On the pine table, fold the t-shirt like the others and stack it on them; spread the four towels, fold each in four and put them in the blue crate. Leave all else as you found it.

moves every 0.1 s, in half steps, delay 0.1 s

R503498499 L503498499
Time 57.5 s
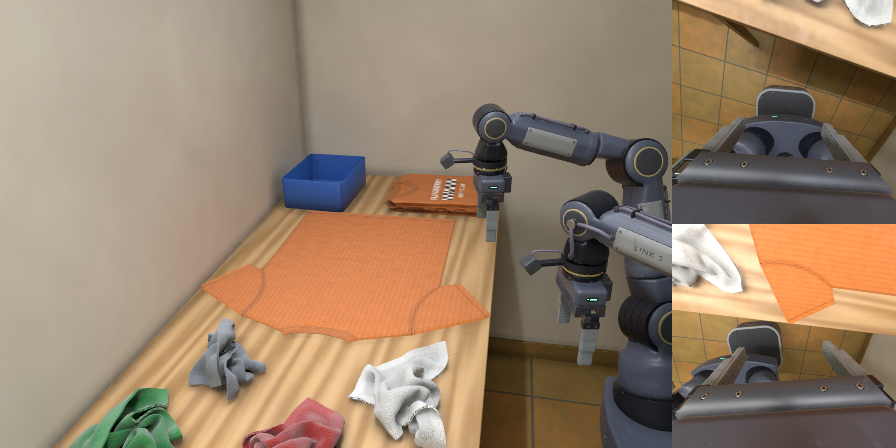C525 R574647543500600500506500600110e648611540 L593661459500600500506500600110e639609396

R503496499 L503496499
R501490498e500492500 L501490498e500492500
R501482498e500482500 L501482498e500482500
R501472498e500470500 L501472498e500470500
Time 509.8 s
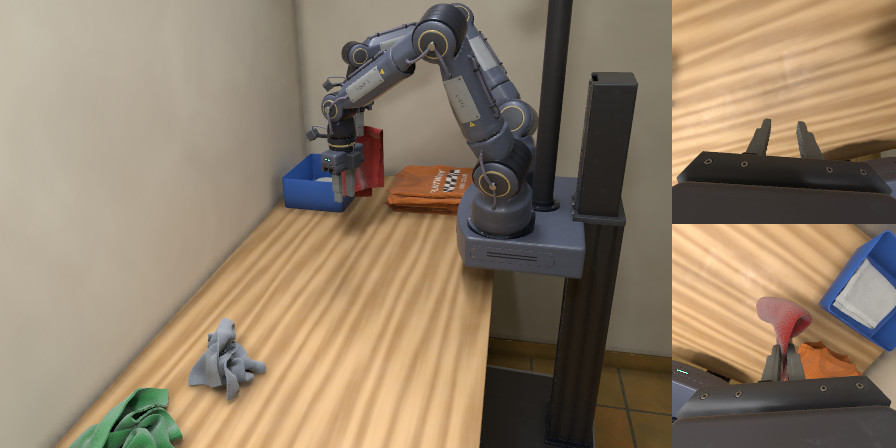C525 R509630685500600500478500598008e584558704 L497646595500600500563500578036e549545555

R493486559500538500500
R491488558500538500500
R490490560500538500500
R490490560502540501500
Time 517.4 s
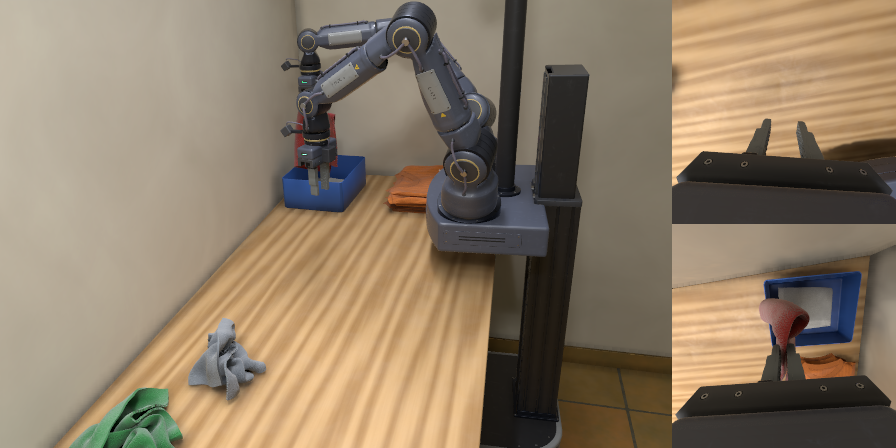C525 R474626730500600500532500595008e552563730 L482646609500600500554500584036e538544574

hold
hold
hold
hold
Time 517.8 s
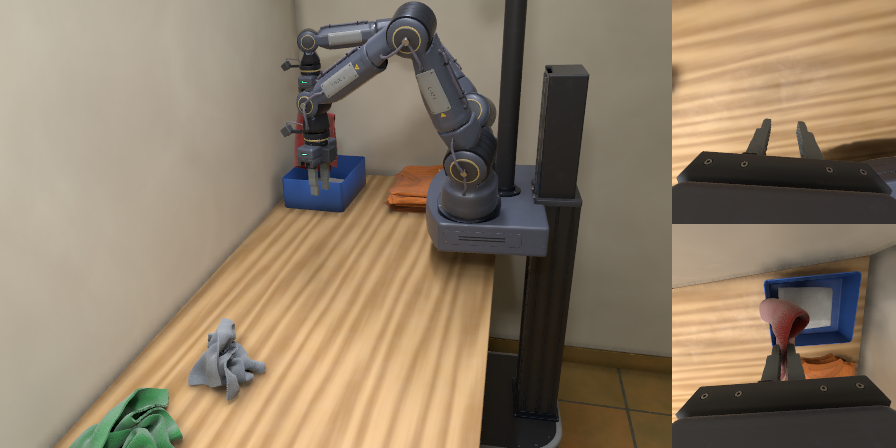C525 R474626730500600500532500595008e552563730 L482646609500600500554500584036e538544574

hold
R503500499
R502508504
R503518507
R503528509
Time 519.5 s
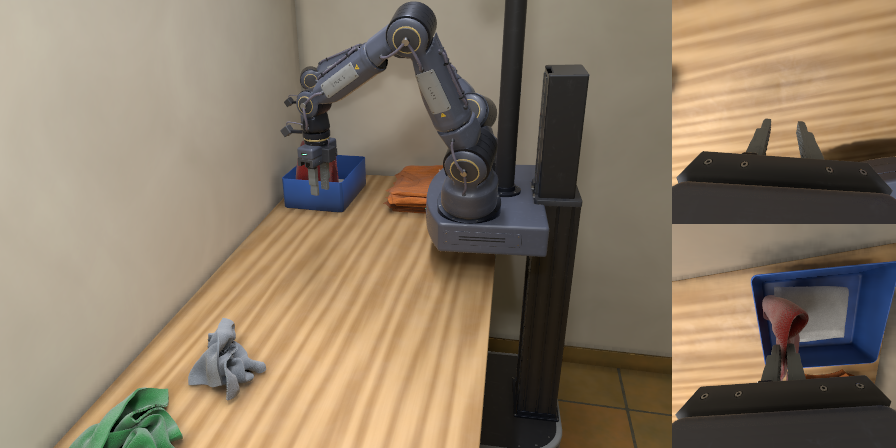C525 R474658733500600500532500595008e548572736 L482646609500600500554500584036e538544574

R515532540
R515532543
R516532541
R515536540
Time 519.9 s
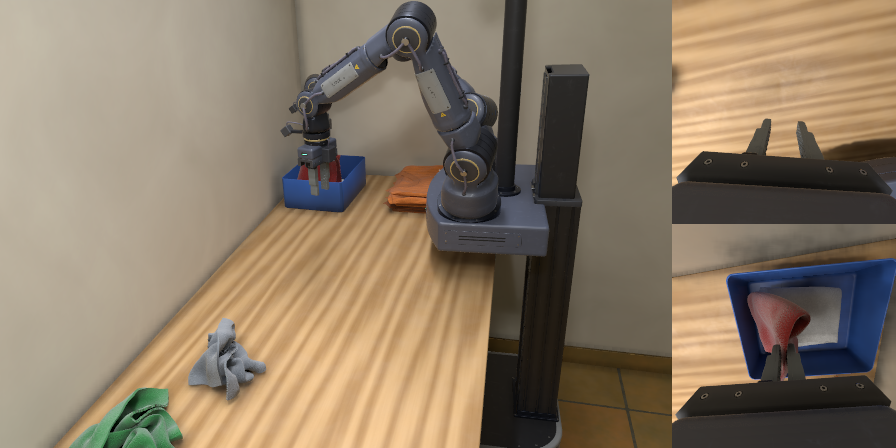C525 R477665741500600500532500595008e549575740 L482646609500600500554500584036e538544574

R516536539
R514538537502498501500
R514538537
R513540535
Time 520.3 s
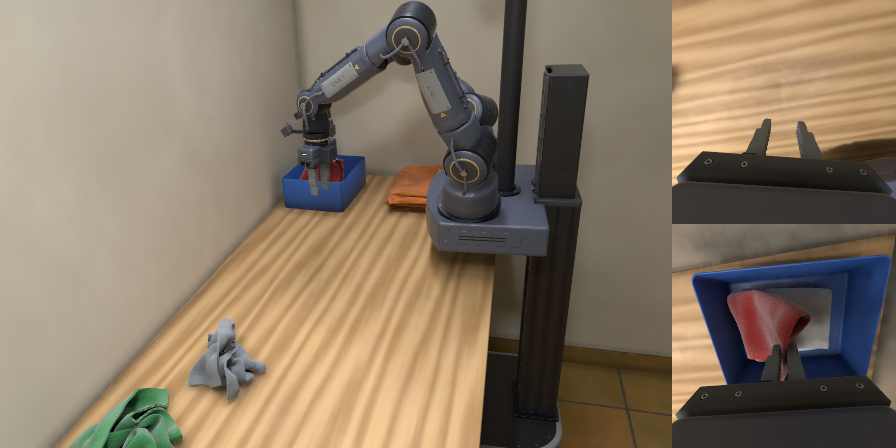C525 R480674750500600500531500595008e550579744 L482646609500600500554500584036e538544574

R515540536
R513540535
R513540535
R513542532
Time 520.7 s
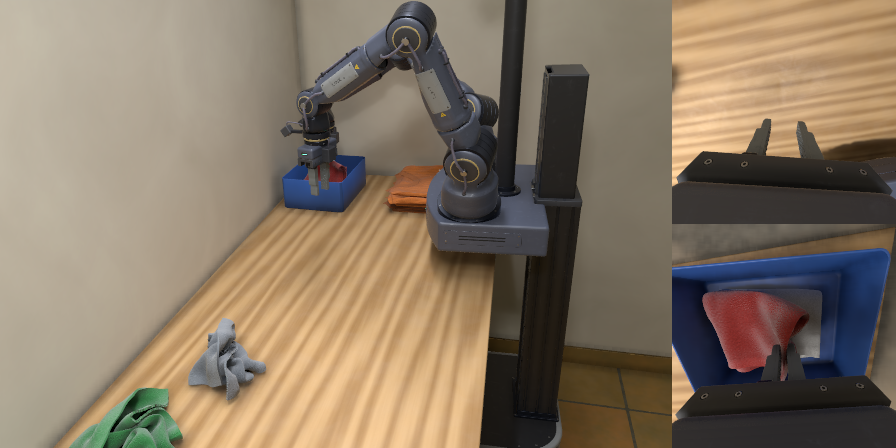C525 R482682757500600500531500595008e550585747 L482646609500600500554500584036e538544574

R511542531
R512538526
R509534523e500532514
R507526514
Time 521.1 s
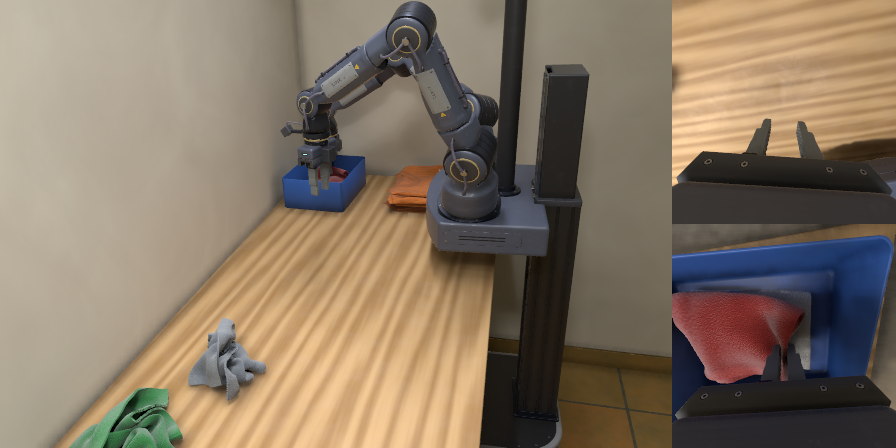C525 R484690763500600500531500595008e550591750 L482646609500600500554500584036e538544574

R505516508
R502508504
hold
R503498499
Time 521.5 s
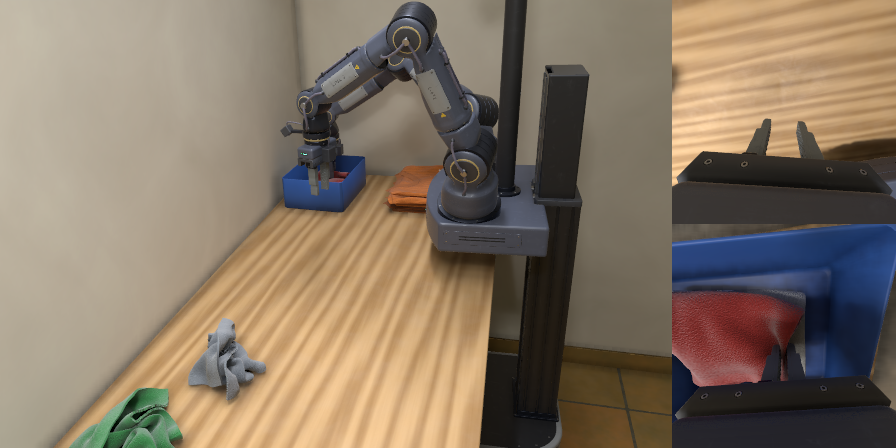C525 R485694765500600500531500595008e550593751 L482646609500600500554500584036e538545574

hold
R503498499
R504498505
R505498510500500500505
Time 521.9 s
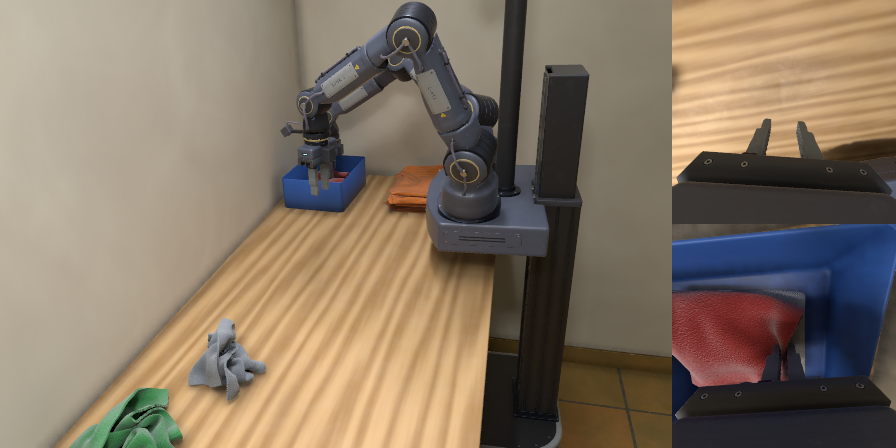C525 R485694765500600500531500595008e550593751 L482646609500600500554500584036e538545574

R505498510
R505498508500500500510
R504498505
R502498504
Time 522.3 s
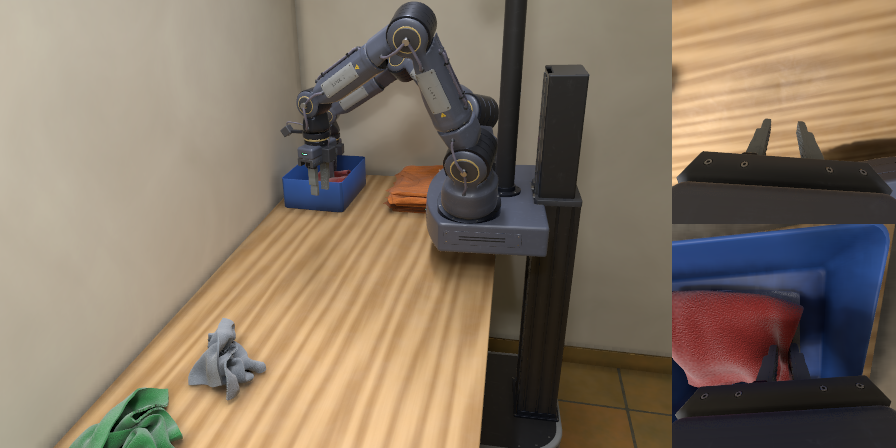C525 R486694767500600500531500595018e551593752 L482646609500600500554500584036e538545574

R502496504
R502496504500500500508
R504496505
R505496508500500500506
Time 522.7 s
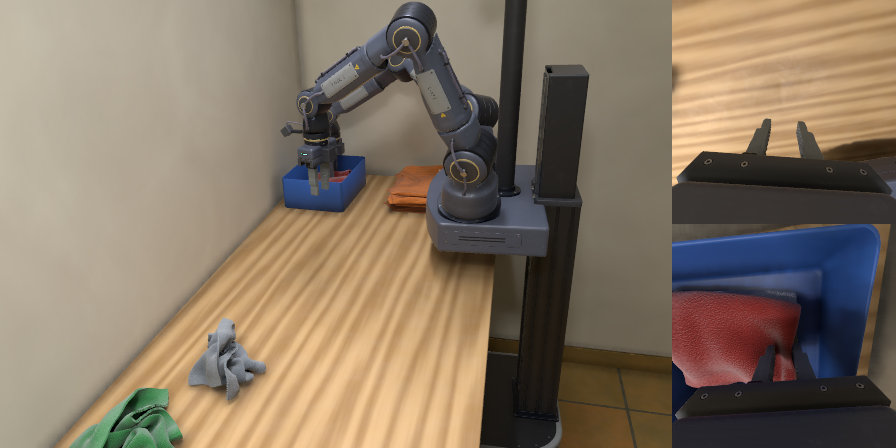C525 R486693768500600500531500595026e551593752 L482646609500600500554500584036e538545574

R505492510
R505488510
R506482509
R505474508
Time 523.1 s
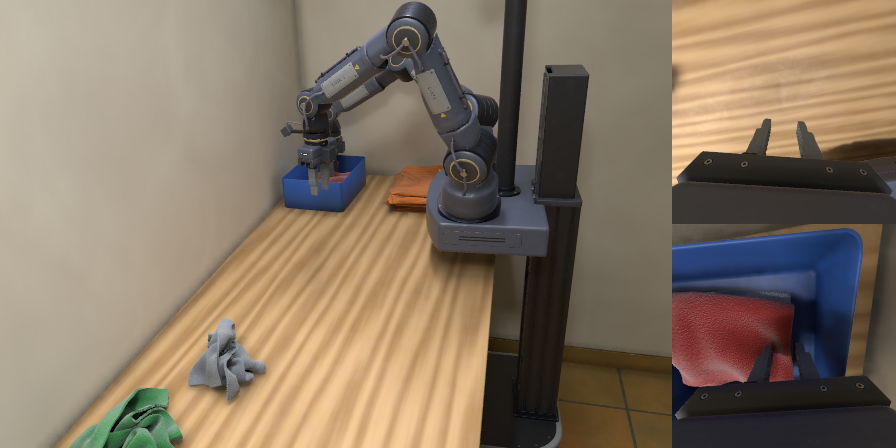C525 R487692770500600500531500595032e552593752 L482646609500600500554500584036e538545574

R504468505
R502466501
R501466498
R500468496
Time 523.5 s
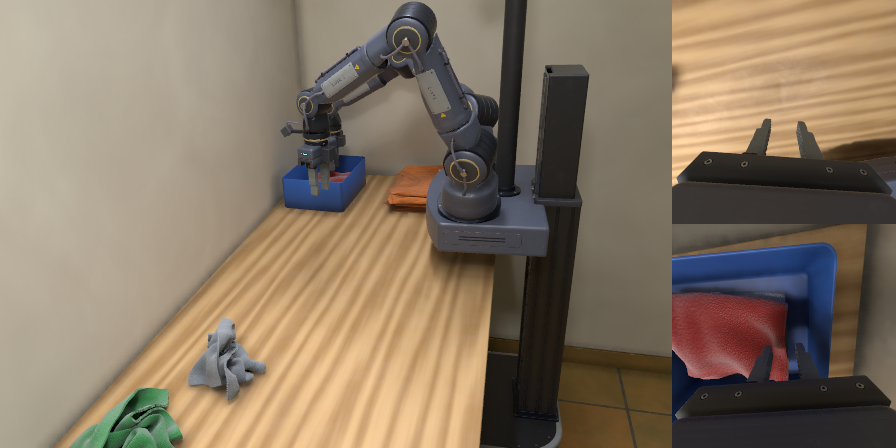C525 R487686772500600500531500595032e553589752 L482646609500600500554500584036e538545574

R500466496
R500468493
R501468491
R499468490
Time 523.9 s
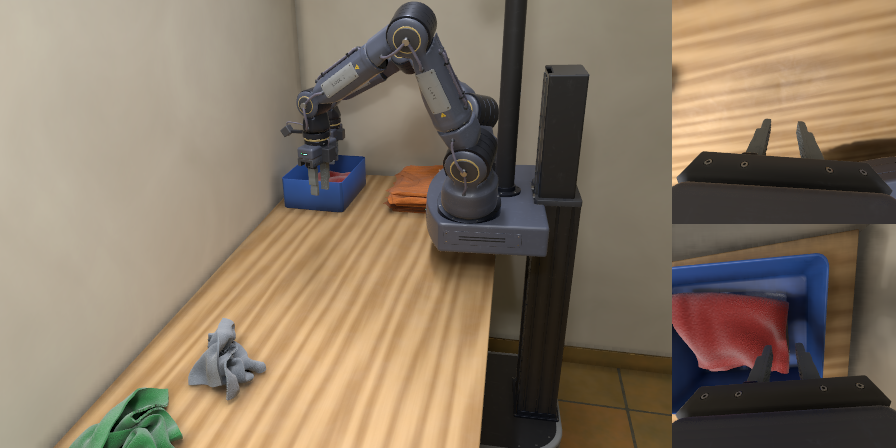C525 R487680771500600500531500595032e554585751 L482646609500600500554500584036e538545574

R498474489
R498478489
R498482492
R500486493
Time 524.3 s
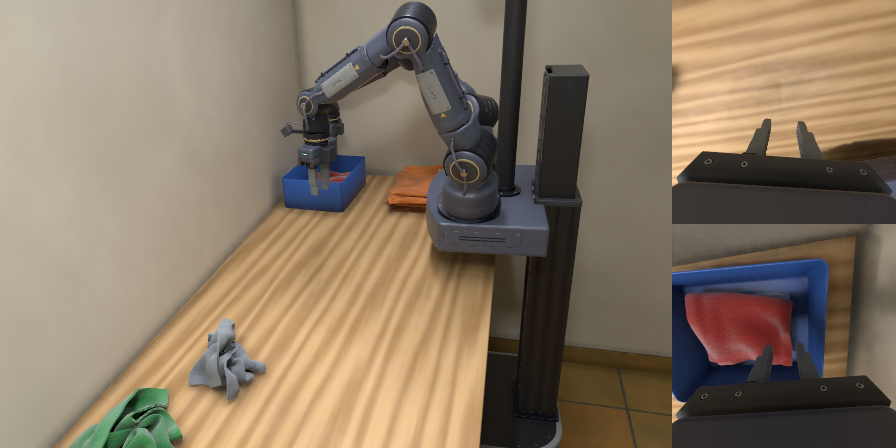C525 R486675769500600500531500595032e555583749 L482646609500600500554500584036e538545574

hold
hold
hold
R503486492500500500503
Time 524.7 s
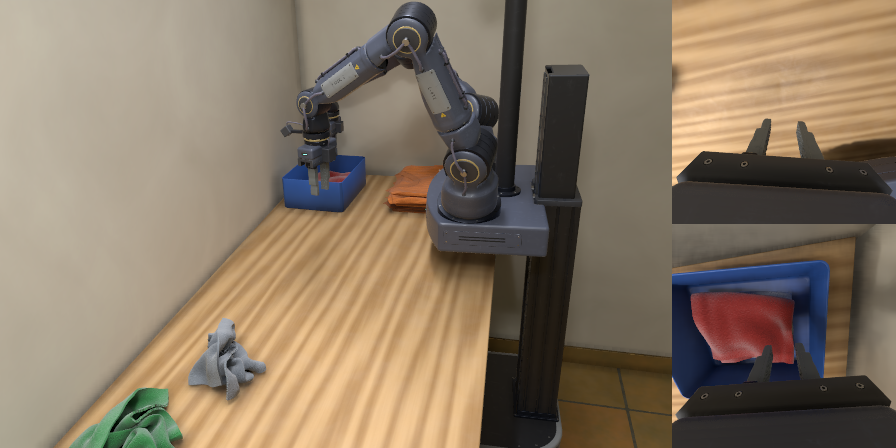C525 R486674768500600500531500595032e555582749 L482646609500600500554500584036e538545574

R501470484
R500454474
R500446467e510472488
R498438458e511466483
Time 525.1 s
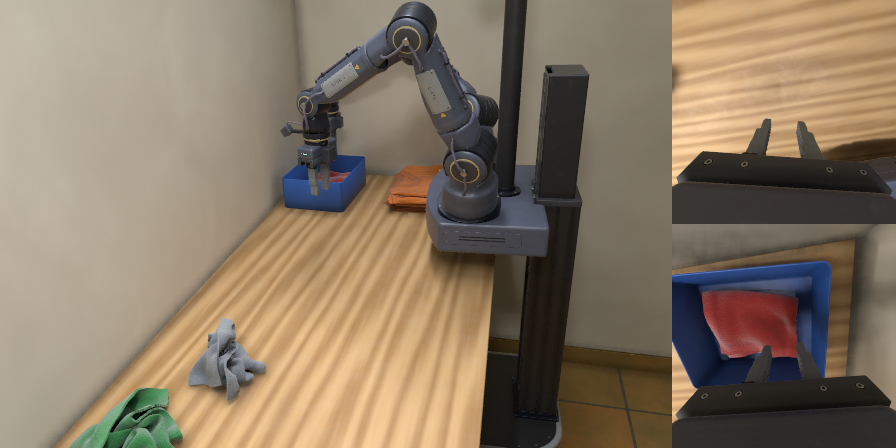C525 R486665763500600500531500595035e556577747 L482646609500600500554500584036e538545574

R498434451500498500500e510464480
R498434444500496500500e508464477
R497440441500496500500e508468477
R498448444500496500503
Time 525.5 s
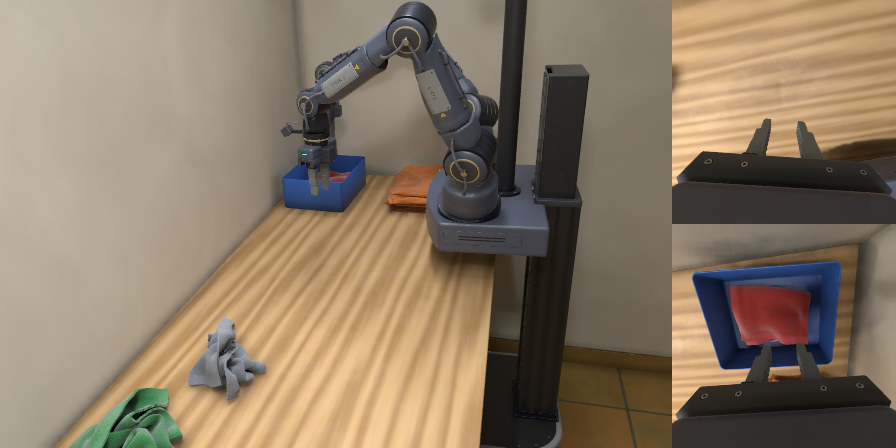C525 R485653753500600500529500596035e559569742 L482646609500600500554500584036e538545574

R499458454500496500500
R500468462
R501478472500498500500
R501488484
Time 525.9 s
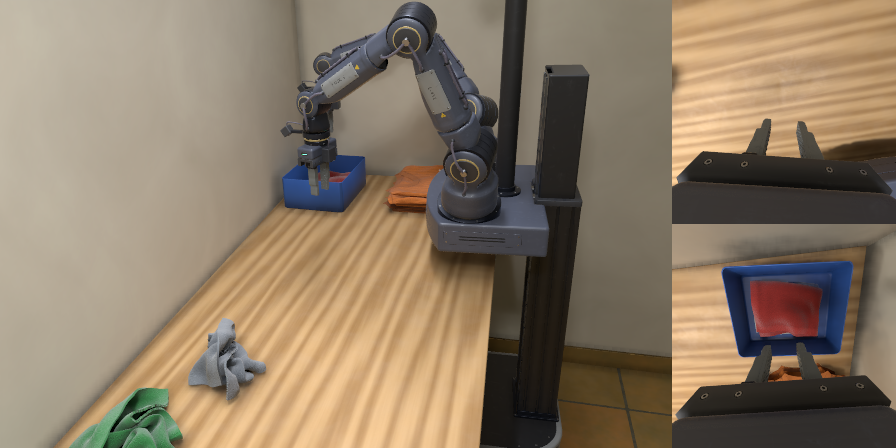C525 R484647746500600500528500596038e560565739 L482646609500600500554500584036e538545574

hold
hold
hold
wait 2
R505500484500498500500 L502500501
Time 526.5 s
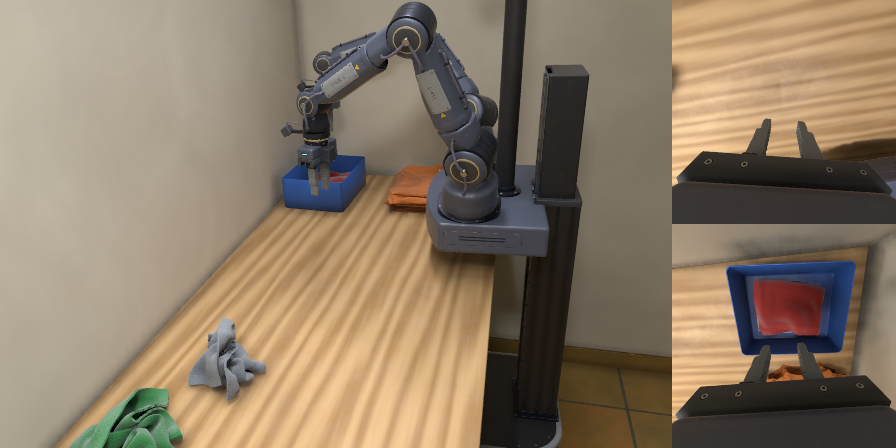C525 R484646745500600500527500596038e560565739 L482646609500600500554500584036e538545574

R507504467500494500500 L501504506500498500500
R512506448500492500500 L502506511
R514506438500490500500 L501508513500498500500
R517506425500488500500 L502508516500496500500
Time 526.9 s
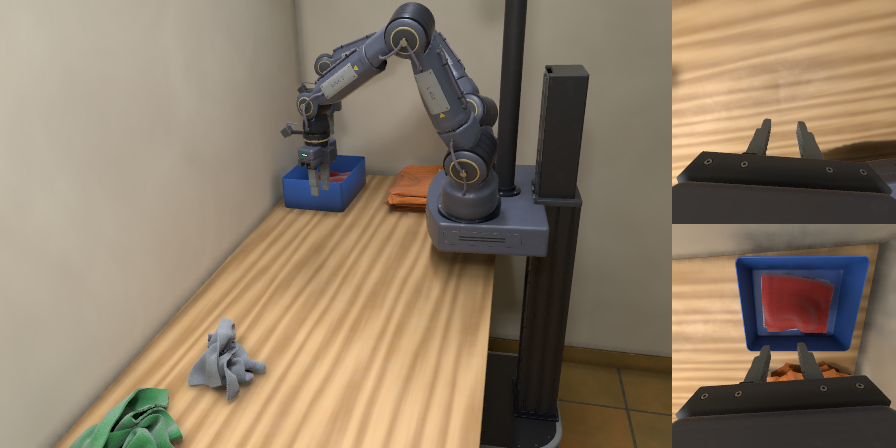C525 R486648736500600500522500597038e560563737 L482648611500600500553500585036e536545576

R516508415500486500500 L501510517
R519510415500486500500 L501510517502496501500
R518510412500486500500e494492487 L503510518502496501500
R519510415500486500500e490496489 L503510518500496500500
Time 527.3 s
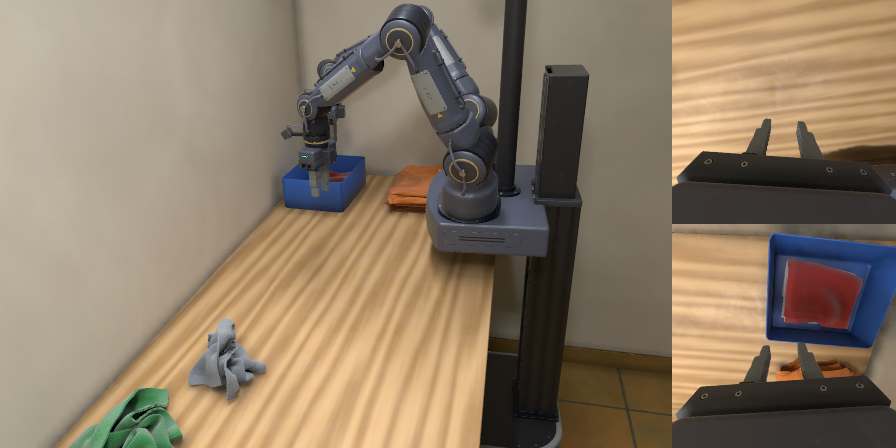C525 R489650719500600500513500599038e560560733 L482650615500600500550500586036e534546578

R519510415500486500500 L503510518500496500500
R518510416500486500500 L501510517
R518510416500486500500 L501510517500496500500
R517510425500488500500 L502508516
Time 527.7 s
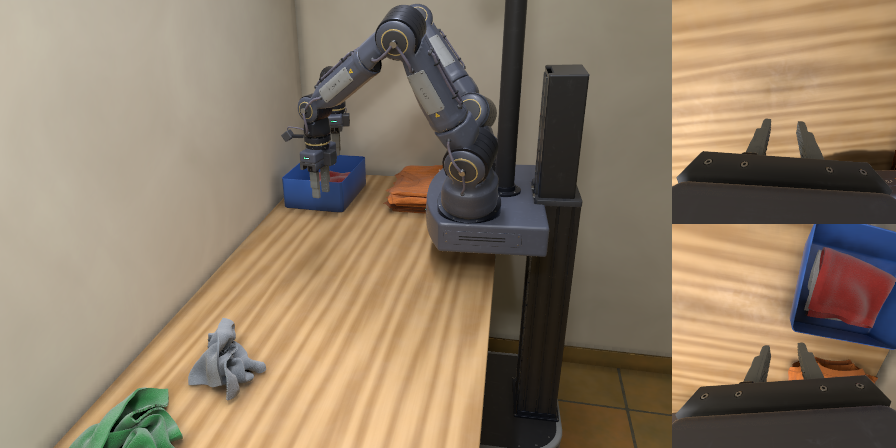C525 R493652701500600501503499600038e557559729 L482652618500600500548500588036e532547581

R513508435500490500500 L502508516500498500500
R511504450498492499500 L501504510502498501500
R508502465498494499500 L500504507
R506502480
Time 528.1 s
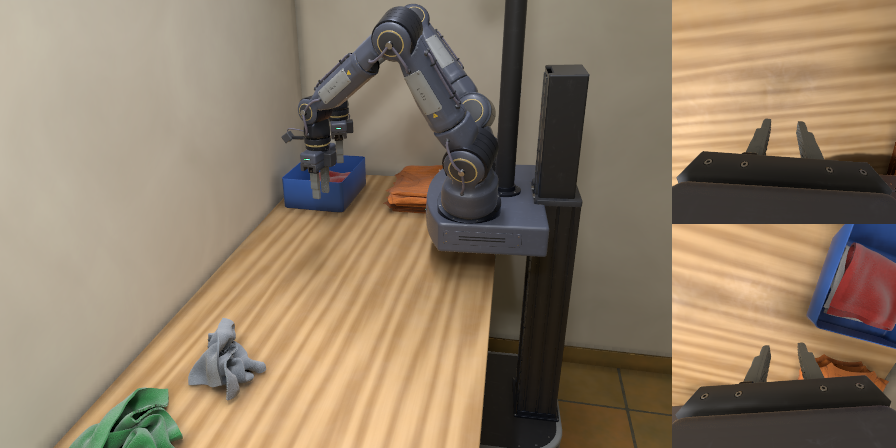C525 R494654691500600500497500600038e554559726 L481654621500600500547500588036e531547582

R504500493
L503498499
hold
hold
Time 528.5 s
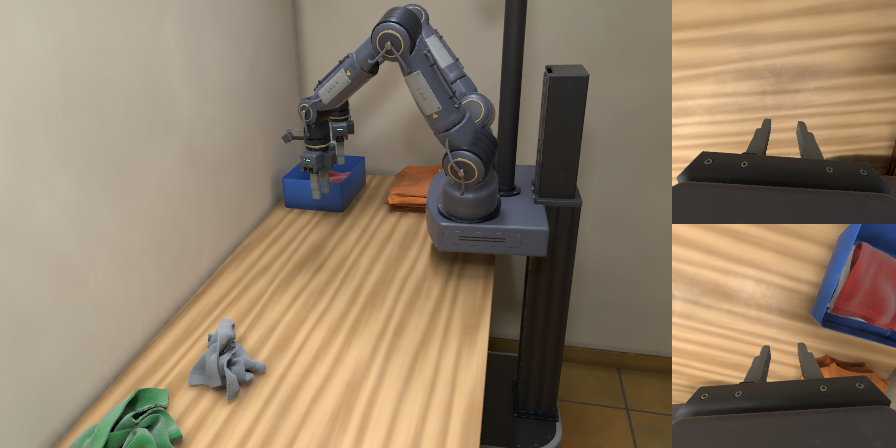C525 R495654690500600500496500600038e554559726 L481654621500600500547500588036e531547582

B500504500
B500510499
B500518499
B500525499
R500498496 B500533498
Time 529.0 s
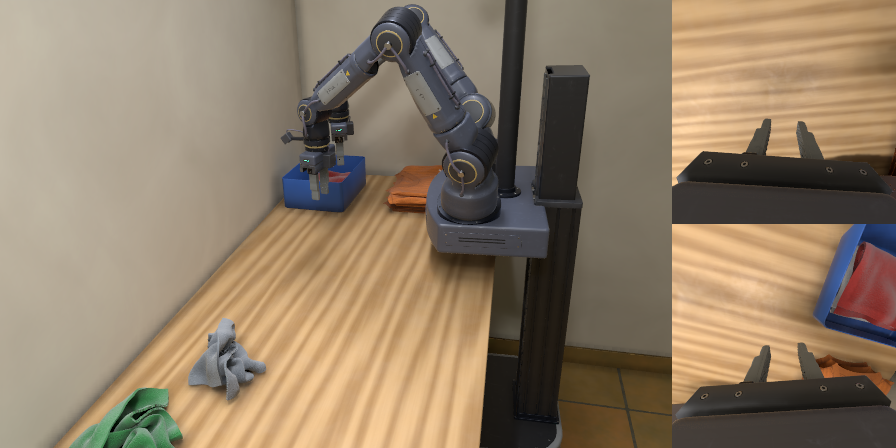C525 R494654684500600500496500600038e553559720 L480654615500600500547500588036e529547576

B500540497
B500546497
B500551497
B500557497
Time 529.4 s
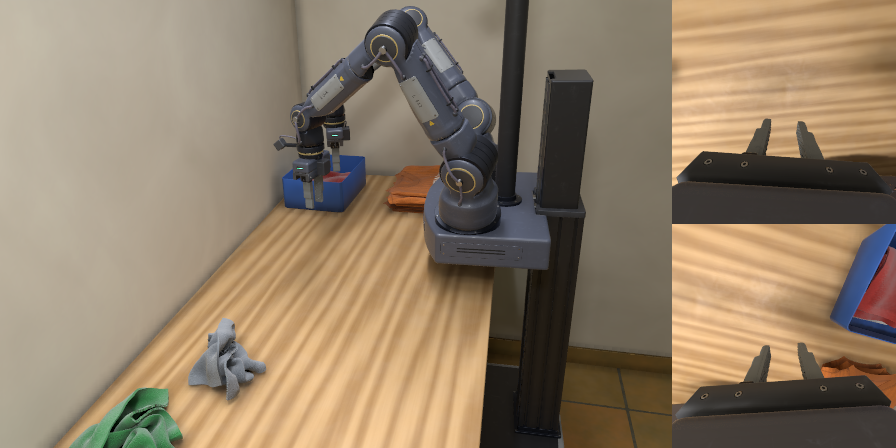C525 R490654670500600500497500600038e549559703 L476654601500600500548500588036e525547559

B500564496
B500567496
B500570496
B500572496
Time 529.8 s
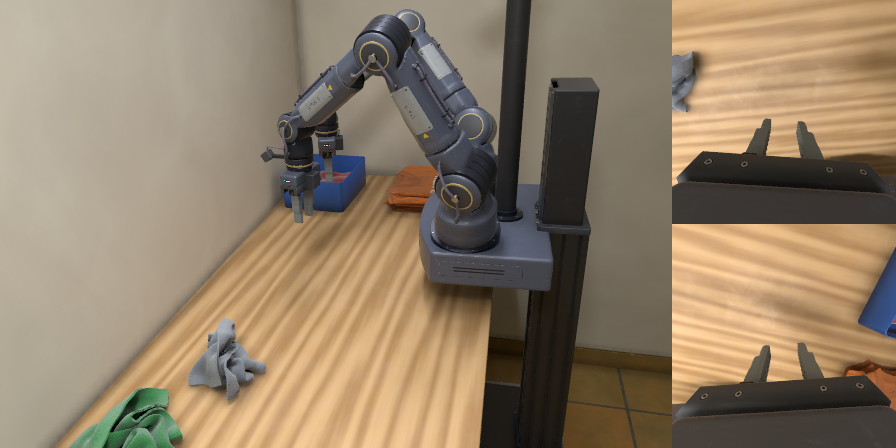C525 R485654645500600500498500600038e544559676 L470654576500600500549500587036e517547533

B500574495
B500577495
B500577496
B500575496
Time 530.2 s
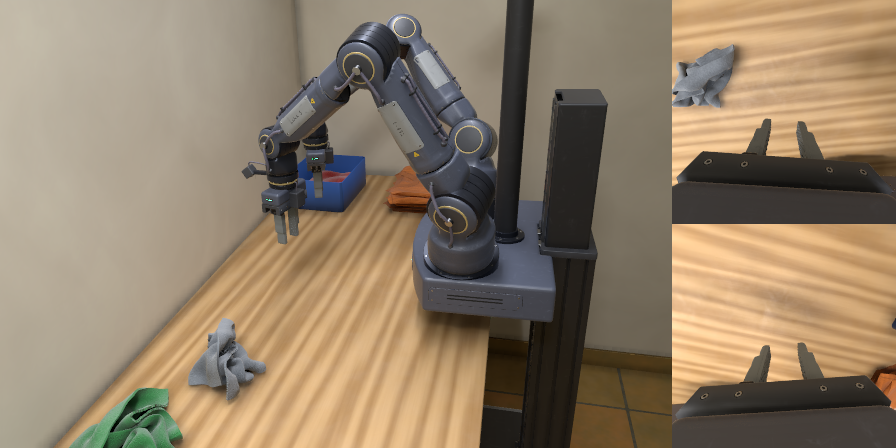C525 R477654612500600500500500600038e537559647 L461654544500600500550500587036e509547504

B500574495
B500573495
B500571496
B500567496
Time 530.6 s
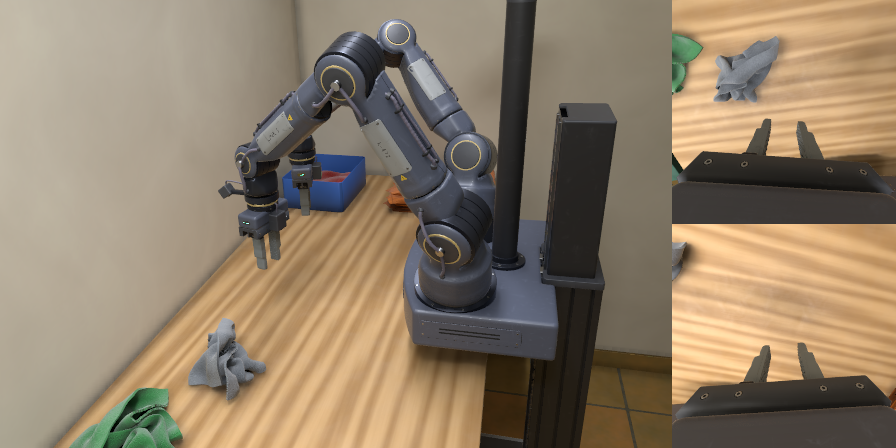C525 R471654588500600500501500600038e531559618 L454654520500600500551500586036e501547476

B500563496
B500559496
B500553497
B500548497
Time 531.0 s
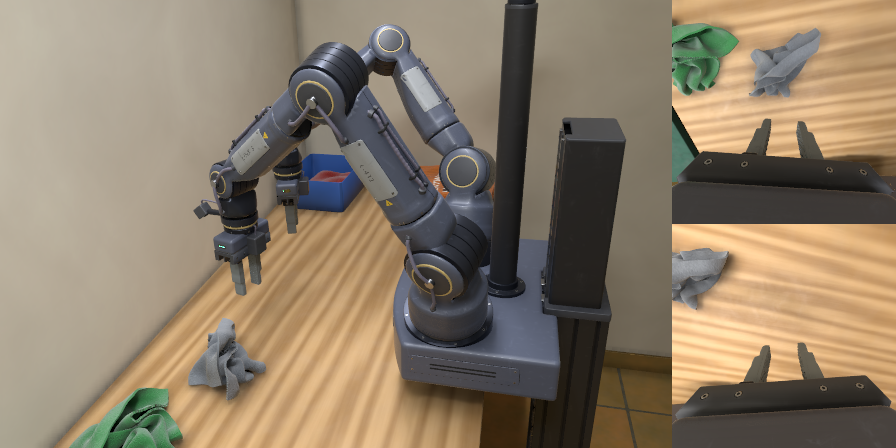C525 R465654565500600500502500600038e525559595 L447654497500600500552500585036e494547453

B500540498
B500534498
B500526499
B500520499
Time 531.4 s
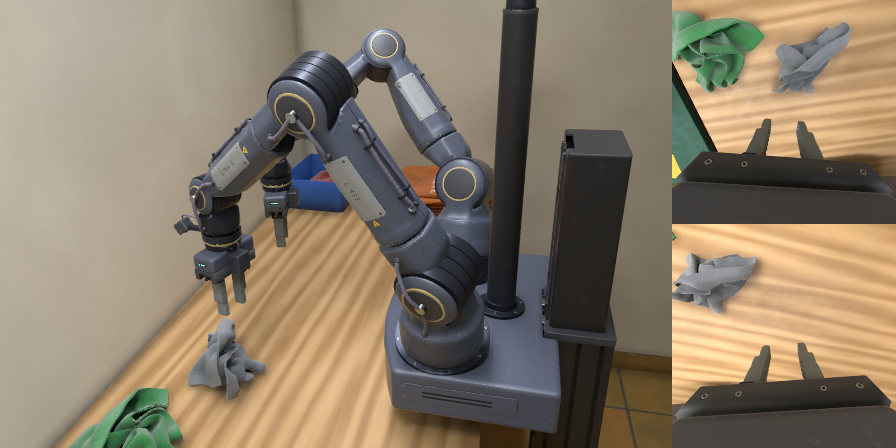C525 R460654550500600500503500600038e522559582 L443654482500600501553499585036e489547440

B500512499
hold
hold
R498504503499494502500 L501502503500506500500
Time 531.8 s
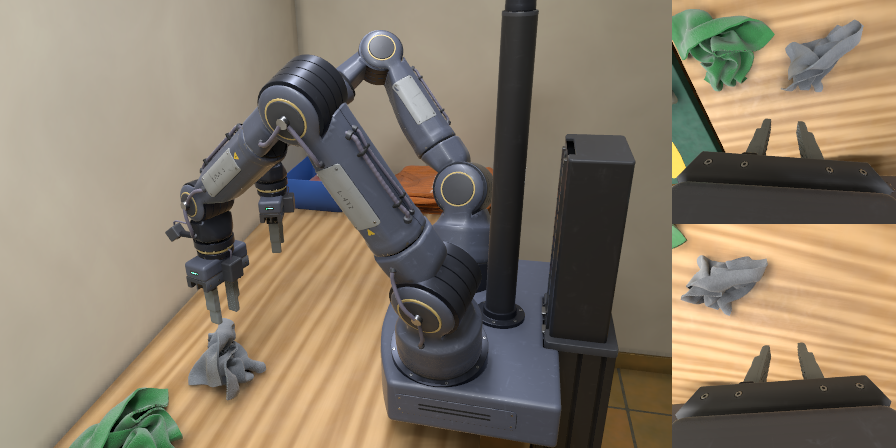C525 R459654546500600500503500600038e521559579 L442654478500600501553499585036e488547437

R490510501499486502500 L496508500502512501500
R482516498498478503500 L491516496503518502500
R478520500498472503500 L488518497504522500500
R475524503497468505500 L487522499504526500500
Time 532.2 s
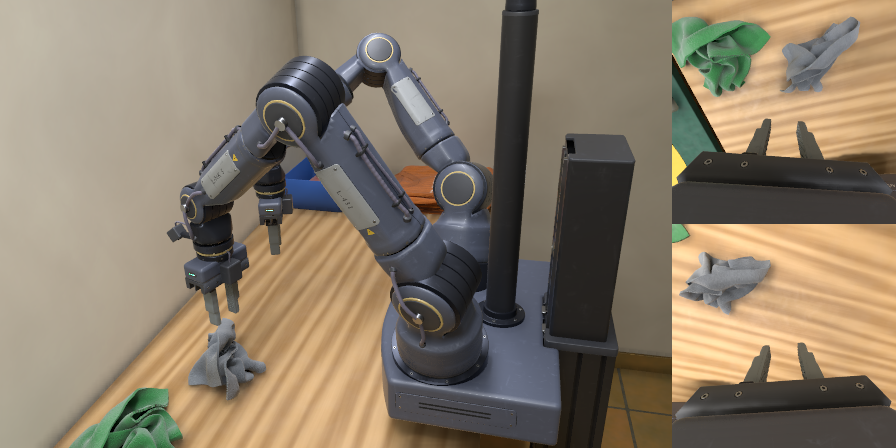C525 R457656547499600499492501600038e518562580 L440656479500600502561499580036e486549437

R472526503497466505500 L484524499506530502500
R473526502497464505500 L484524499505532503500
R473526502497464505500 L485524497505530503500
R470528502497462505500 L485524497506530502500
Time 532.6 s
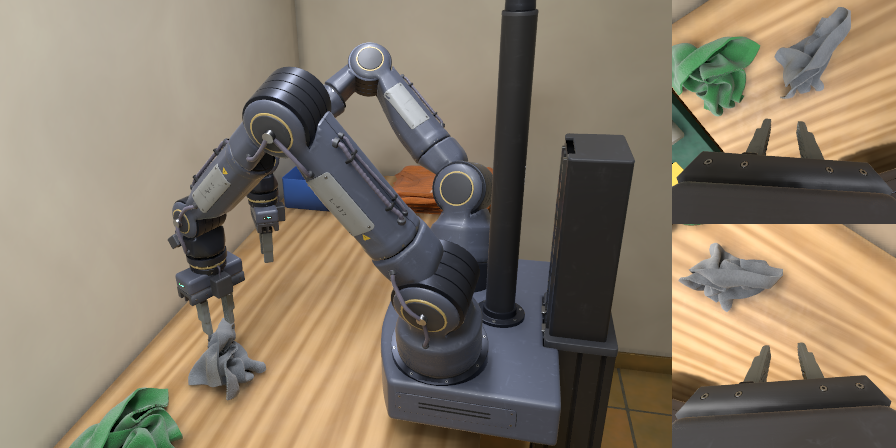C525 R451662547497600496467503594038e514568583 L437661479499600505576497565036e481552435

R470528502497464505500 L485524497506530502500
R471528500497464505500 L484524499506532502500
R473526502497464505500 L485524497503532502500
R473526502497462505500e478546516 L485524497503530502500
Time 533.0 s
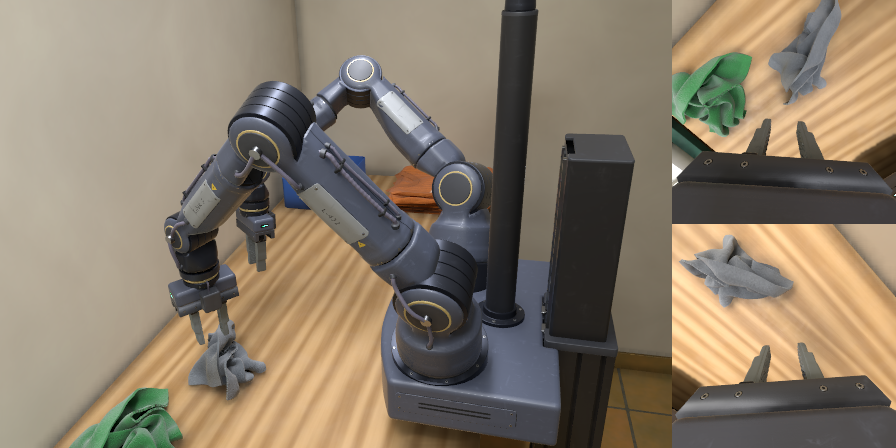C525 R444668548495600492444503583038e509575585 L433667478500600510588495546036e476556433

R473526502497464505500 L485524497506530502500
R472528503497464505500 L485524497506530502500
R470528502497462505500 L485526497506532502500
R470528502497462505500 L486526500506532502500
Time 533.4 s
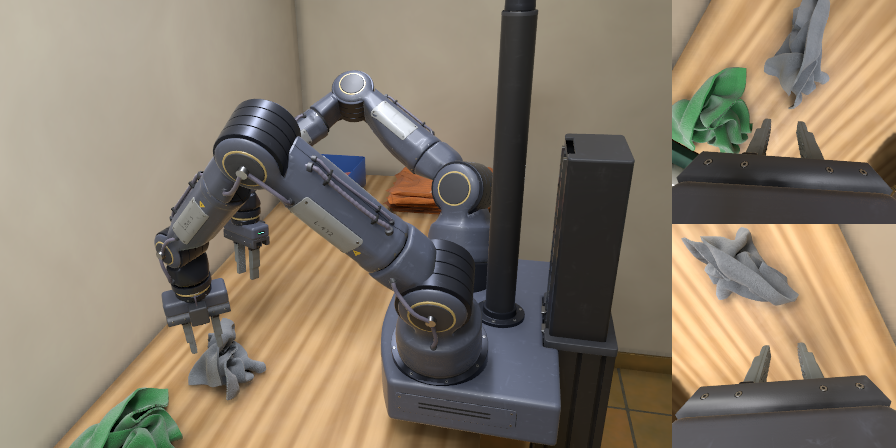C525 R438674548495599488424503565038e504584588 L430672478502599513596495526036e471562430

R473526502497464505500 L487524499506530502500
R476522501497470505500 L487520499503526502500
R480520501497474505500 L489518498503522502500
R486514500498480503500 L491512499503518502500
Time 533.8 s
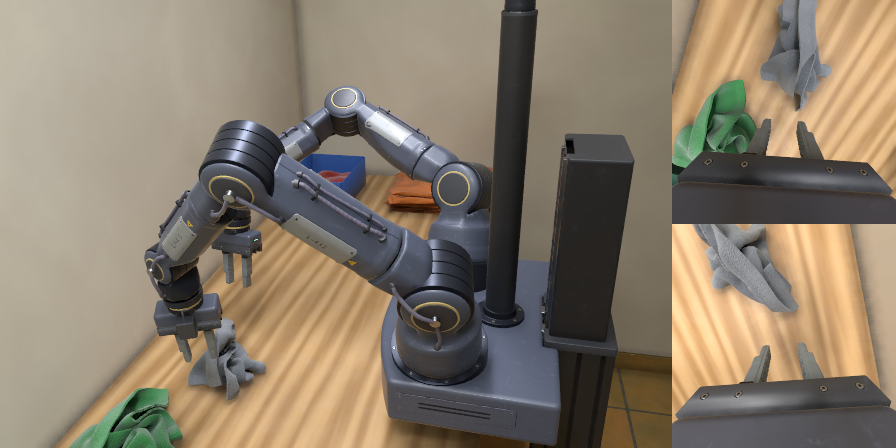C525 R432679549495599485410502544038e501592589 L426677478504599516600495505036e467567428

R491510499499484502500 L495508497502512501500
R496504500
L501502498500502500500
hold
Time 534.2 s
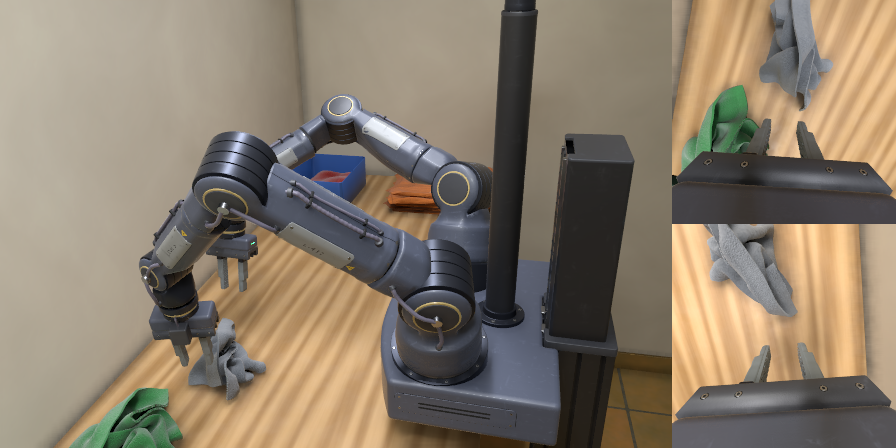C525 R430681549495598483407502536038e500594588 L425679478505599516600496498036e465569427

hold
L502498501
hold
L503498502500496500500
L506496502501490503500
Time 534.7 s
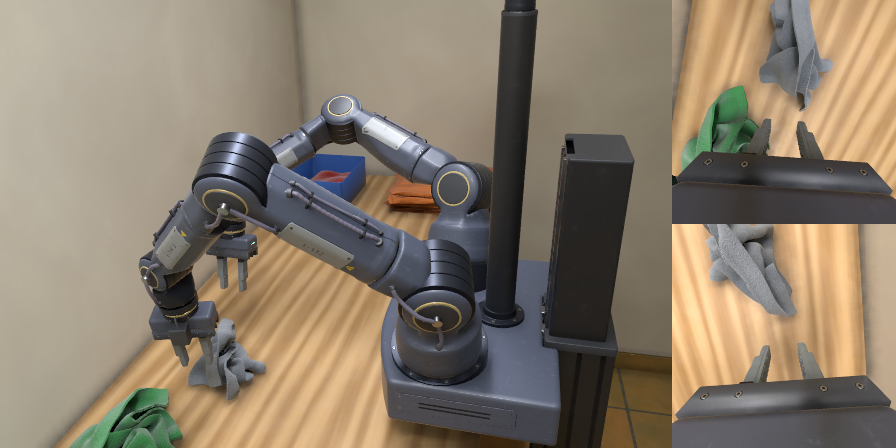C525 R430681549495598483407502536038e500594588 L425679478505599517600496499036e465569428

L507496504500484504500
L508494505498478506500
L511494509499472509500
L511494509498468511500
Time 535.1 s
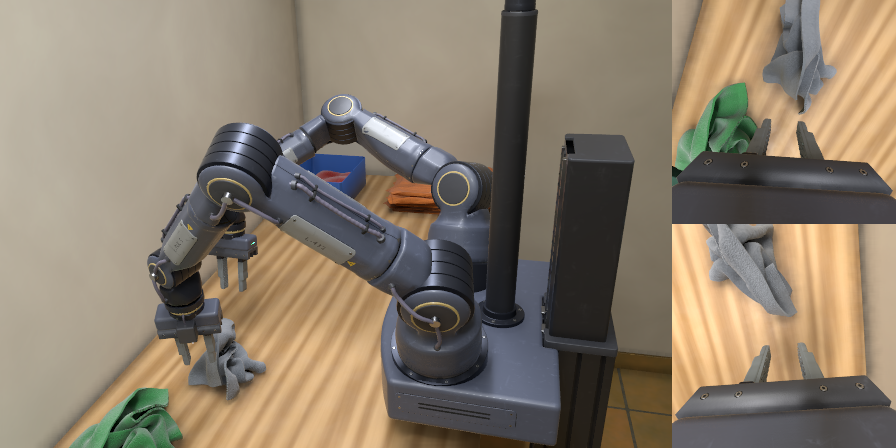C525 R430681549495598483407502536038e500594588 L427678479498599516599500514036e468565430

L511496512498466511497
L511496512499466509500
L511496512499466509500
L513498513499466509500
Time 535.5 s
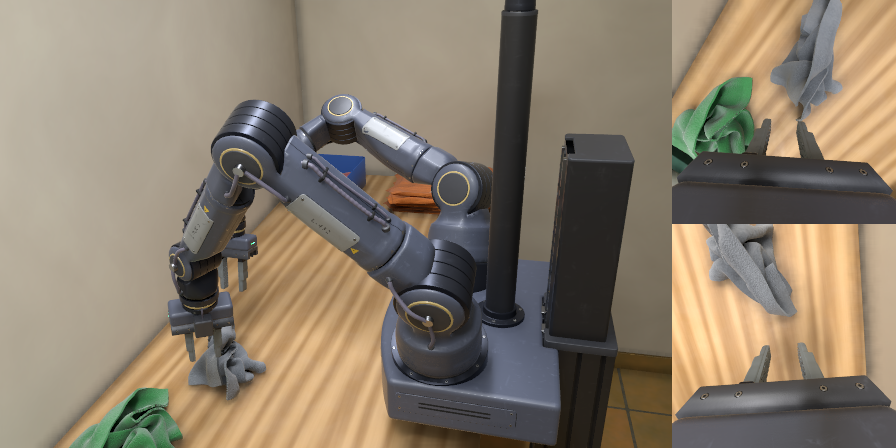C525 R430681549495598483407502536038e500594588 L429678481488598513593506537036e472560438

L512498515498466511500
L512498515498464511500
L512500515498464511500
L513502513499466509500
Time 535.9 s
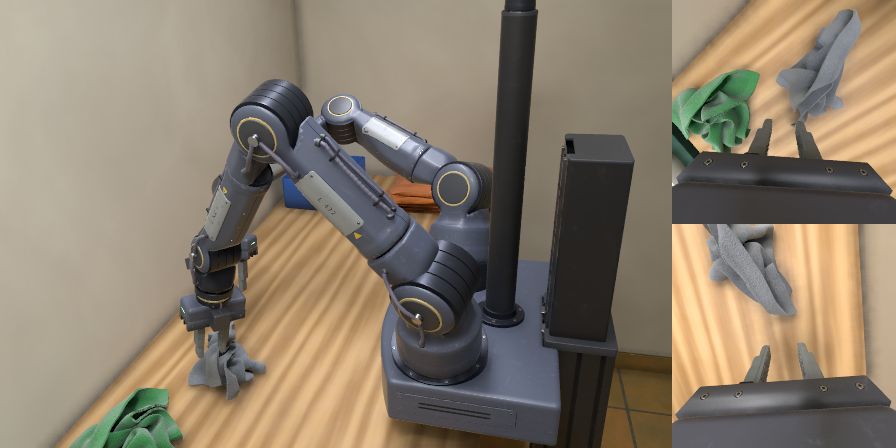C525 R430681549495598483407502536038e500594588 L431678485478597508580513559033e478556451

L512504515499466509497
L514506516499466509500
L514508516496468509500
L510508514497470508500
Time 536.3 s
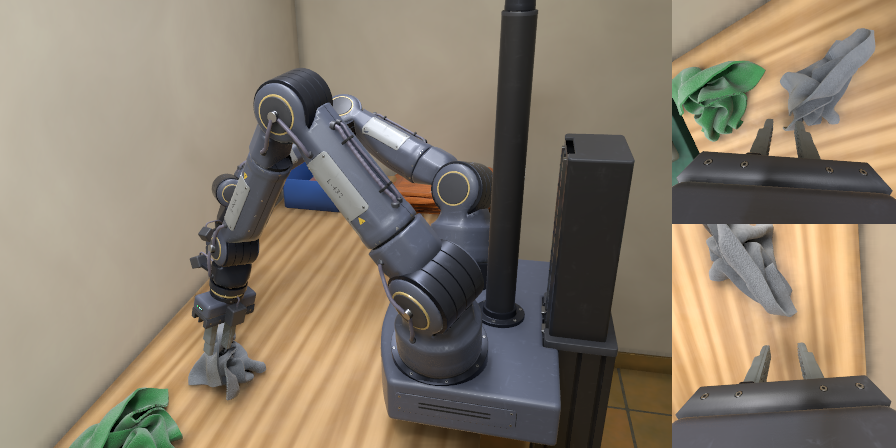C525 R430681549495598483407502536038e500594588 L433679488471596501563519575030e485555467

L507506512498476506500
L506504509500482504500
L505502503500490504500
hold
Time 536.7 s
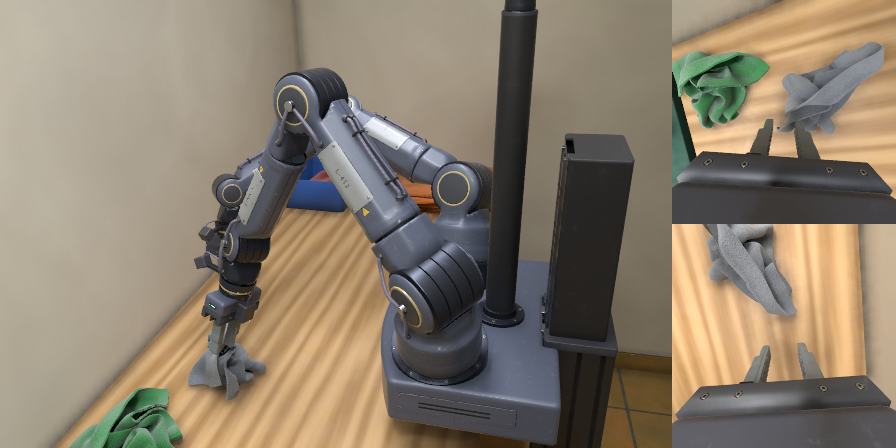C525 R430681549495598483407502536038e500594588 L434680490468594496551521583030e489557476

L503500499
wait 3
L501498498
L500498496
hold
L502500497
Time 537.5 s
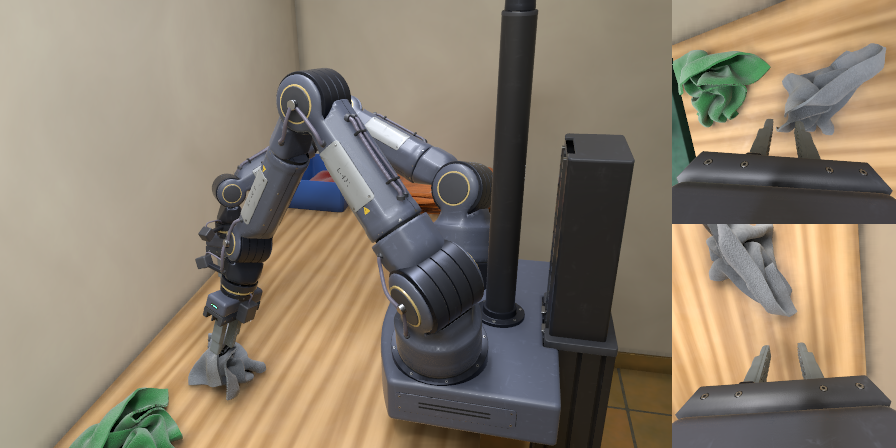C525 R430681549495598483407502536038e500594588 L434680490467594496551522583030e489557476

hold
hold
L500498496501506498500
L500498493502514497500
L500498488505522496500
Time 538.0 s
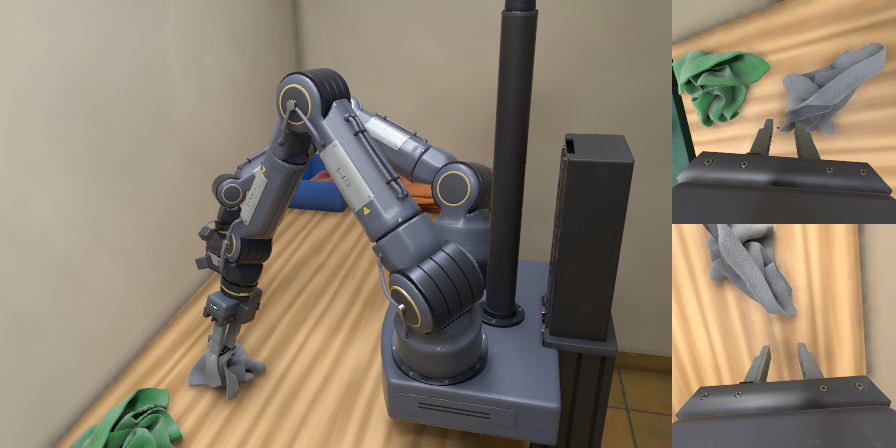C525 R430681549495598483407502536038e500594588 L434680489468595497554521582030e488556473

L500500486505526496500
L501500484504532493500
L501502484504534493500
L499500483504536493500
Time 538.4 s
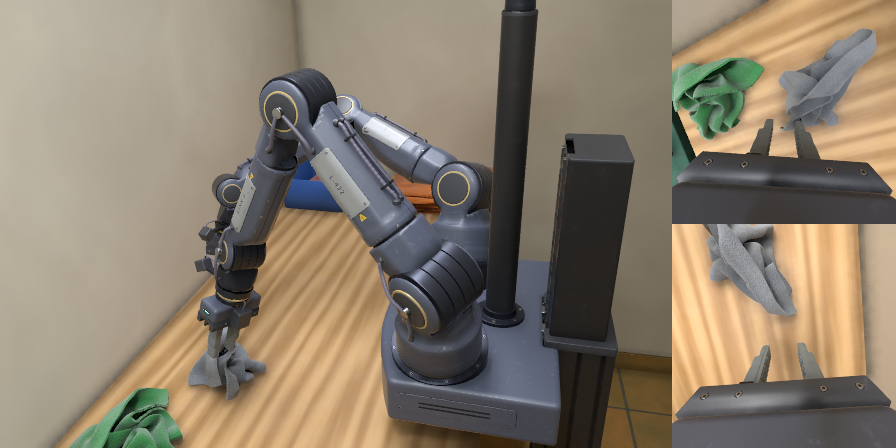C525 R430681549495598483407502536038e500594588 L434680487472596506570516570030e481555461

L501500484506536494500
L501500484506536494500
L501500487504536493500
L500500486505536492500
